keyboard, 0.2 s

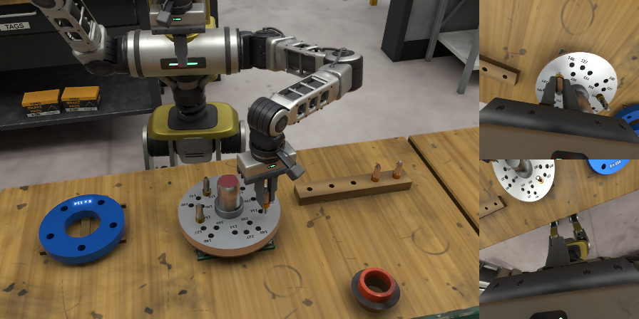R -133 510 940, 0 100 0, -100 0 -5, 0. L 47 714 715, 0 100 1, -92 0 -39, 14. Camera 841, -1 65 76, 100 1 0

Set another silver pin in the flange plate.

L> a36 s23 x14
